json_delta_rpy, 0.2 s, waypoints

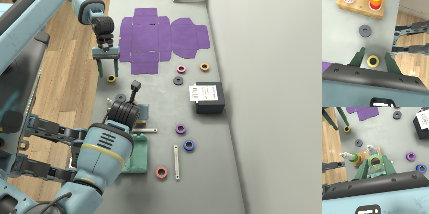R 482 -5 168, 4 58 -81, 100 -6 0, 41. L 342 240 67, 1 -57 -82, -100 -1 -1, 58. Base. Camera 574 -431 882, 0 52 -85, 100 -1 -1

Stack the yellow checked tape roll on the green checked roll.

{"right": {"position": {"x": -11.7, "y": 11.9, "z": 8.0}, "rotation": {"roll": 0.0, "pitch": 0.0, "yaw": 3.5}, "grip": 0.33}, "left": {"position": {"x": -4.2, "y": 18.9, "z": -8.0}, "rotation": {"roll": 0.3, "pitch": 0.1, "yaw": -0.1}}, "base": {"forward": 0.0, "left": 0.2, "turn_left": 0.0}}
